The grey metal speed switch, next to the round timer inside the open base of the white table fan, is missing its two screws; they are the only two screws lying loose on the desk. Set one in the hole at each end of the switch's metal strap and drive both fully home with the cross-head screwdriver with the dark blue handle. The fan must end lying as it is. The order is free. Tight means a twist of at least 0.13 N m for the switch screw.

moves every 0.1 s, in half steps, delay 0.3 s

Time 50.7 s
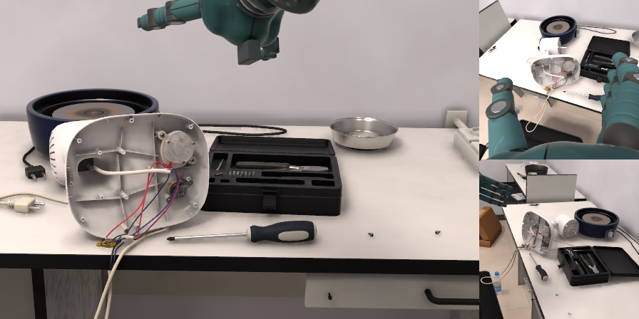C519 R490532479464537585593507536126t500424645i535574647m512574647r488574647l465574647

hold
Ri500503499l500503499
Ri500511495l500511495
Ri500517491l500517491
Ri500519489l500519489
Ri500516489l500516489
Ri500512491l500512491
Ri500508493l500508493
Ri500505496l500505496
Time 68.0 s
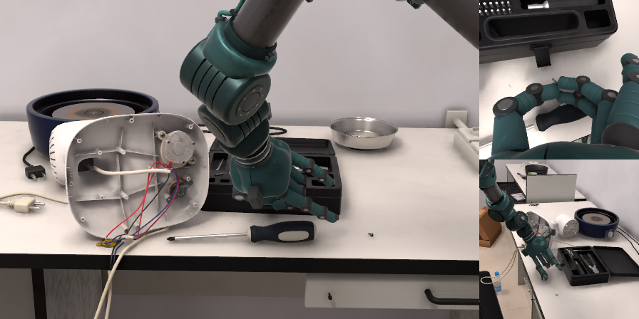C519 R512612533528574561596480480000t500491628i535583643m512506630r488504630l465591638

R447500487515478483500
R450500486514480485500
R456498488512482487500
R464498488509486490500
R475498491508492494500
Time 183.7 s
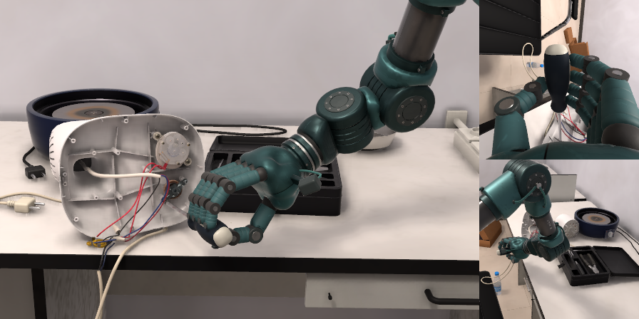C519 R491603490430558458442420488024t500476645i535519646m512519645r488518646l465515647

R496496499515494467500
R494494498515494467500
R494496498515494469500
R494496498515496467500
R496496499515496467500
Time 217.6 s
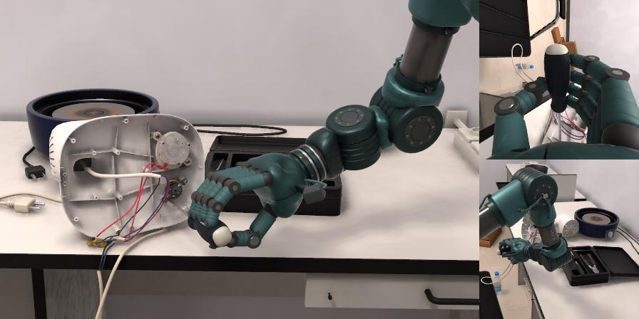C519 R491603490423548457451413493024t500476645i535519646m512520646r488518646l465515646

R496496499515496467500
R496496499517496467500
R494496498517494467500
R494496498515494467500
R496496499515494467500
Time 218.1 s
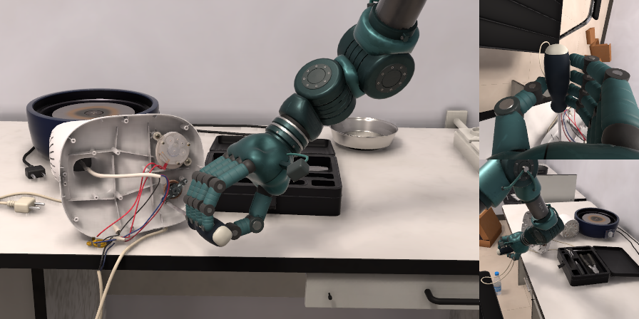C519 R491602490443573462429433479024t500476645i535519646m512520646r488518646l465515646

R496496499515494467500
R494496498515496467500
R492496498515496467500
R495498496515494467500
R495498496515494467500
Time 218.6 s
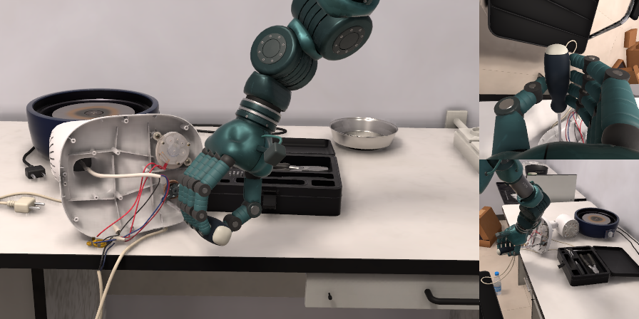C519 R490602490469590471414460468024t500476645i535519646m512520646r488518646l465515646

R494498498515494467500
R492500498517494467500
R493502496517494469500
R495502496515494467500
R494502498515494467500
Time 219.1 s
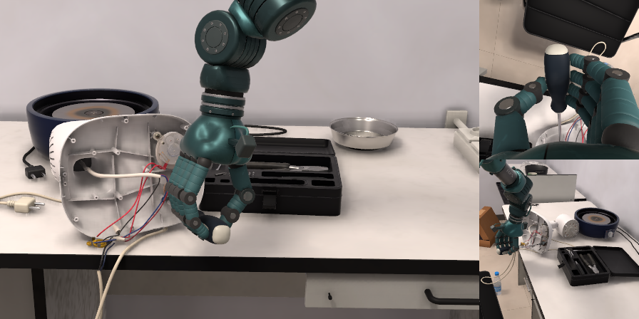C519 R489602489495598481409488461024t500476645i535519646m512520646r488518646l465515646

R494502498515494467500
R495502496515494467500
R495502496515496469500
R497502497510496480500
R499502498505498491500
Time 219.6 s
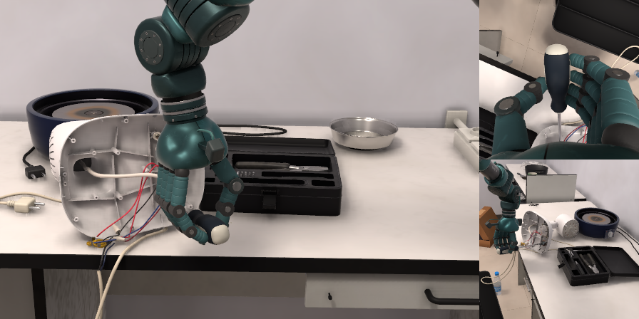C519 R488602489524597495412519457024t500476645i535519646m512520646r488518646l465515646

hold
hold
hold
hold
R498502501
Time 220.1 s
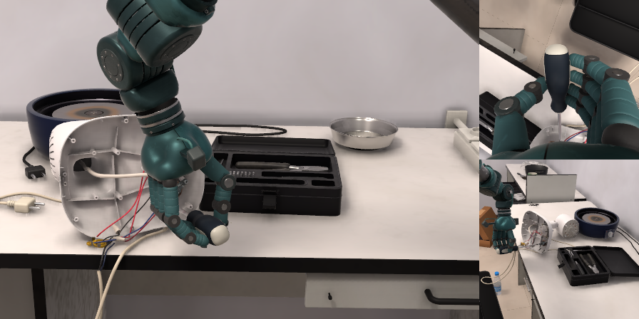C519 R488602489535594501416532457024t500476645i535519646m512520646r488518646l465515646

hold
R499500502
hold
R499500502
hold
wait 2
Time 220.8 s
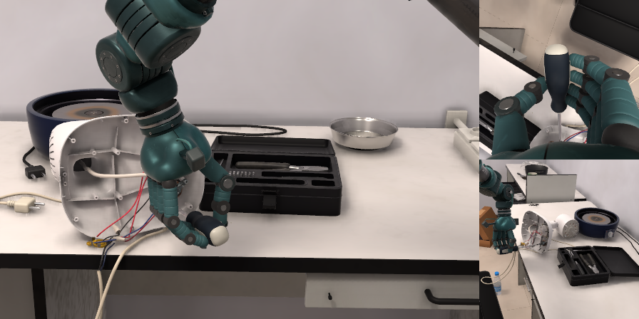C519 R488602489536593501416532457024t500476645i535519646m512520646r488518646l465515646

R500498500
hold
R500498500
hold
R499498502
R499500502
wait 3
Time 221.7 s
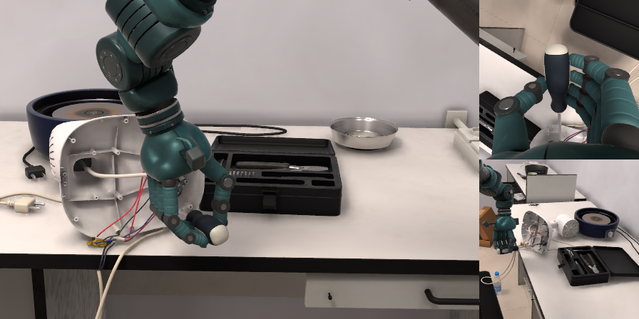C519 R488602489535594501416532457024t500476645i535519646m512520646r488518646l465515646

R499498502
R499498502499500502500
R499500502497502510500
R501498502493504519500
R503498505490504522500
R505498505489504524500
R503498503489504526500
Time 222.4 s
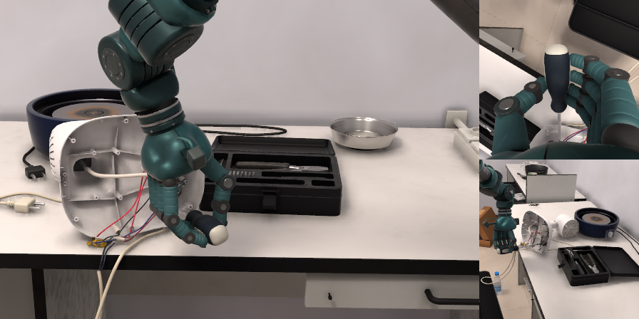C519 R488602489532595499414528457024t500477645i535519646m512520646r488518646l465515646

R503498503489504526500
R503498503489504526500
R503500503487504525500
R505498505487504525500
R503498503489504524500
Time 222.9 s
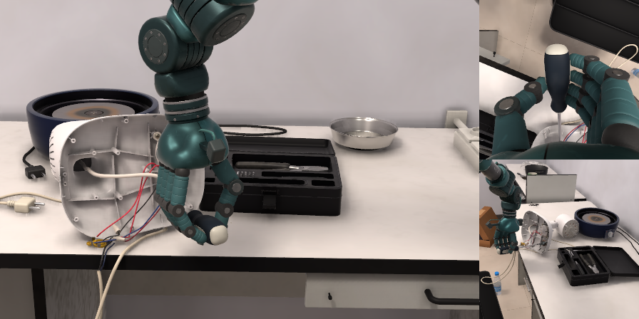C519 R488602489511599489409506459024t500477645i535519646m512520646r488518646l465515646

R503498503489504524500
R503500503489504526500
R505500504489504526500
R505500504489504524500
R505500504489504524500
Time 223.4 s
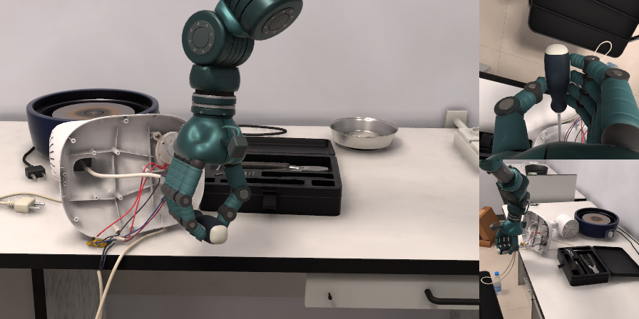C519 R489602490487597479409480463024t500477645i535519646m512520646r488518646l465515646

R503502503489504526500
R503502503489504526500
R503502503489504524500
R503500503489504524500
R503502503489504524500
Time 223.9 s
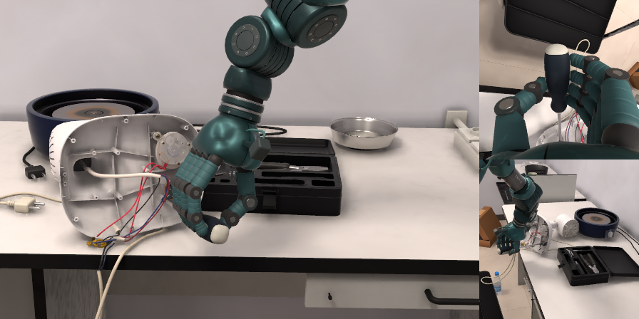C519 R489602490468590471414460468024t500477645i535519646m512520646r488518646l465515646

R505502504489504524500i500488496m500486495l500491497
R505504504489504524500
R503502503489502524500
R503502503489504524500
R503502503489504524500
